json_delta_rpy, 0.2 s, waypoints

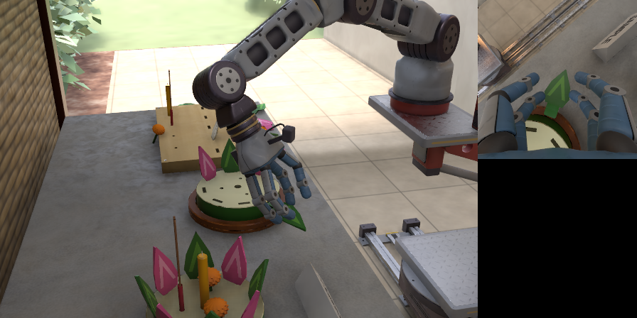R 808 498 896, -45 29 -85, 64 77 -7, 55, tips 18 -36 147, 18 35 147, -18 28 151, -18 -29 148. Base. Camera 1038 1297 1379, -15 -89 -43, -98 18 -2

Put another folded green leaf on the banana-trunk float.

{"arm": {"position": {"x": -38.5, "y": -1.0, "z": -17.1}, "rotation": {"roll": 6.5, "pitch": 3.7, "yaw": 11.7}, "grip": 0.44, "thumb": {"thumb_x": 0.0, "thumb_y": -0.2, "thumb_z": 0.0}, "index": {"index_x": 0.0, "index_y": 1.0, "index_z": 0.0}, "middle": {"middle_x": 0.0, "middle_y": -7.1, "middle_z": -1.0}, "ring": {"ring_x": 0.0, "ring_y": 6.7, "ring_z": -1.3}}, "base": {"forward": 0.0, "left": -0.2, "turn_left": 0.0}}
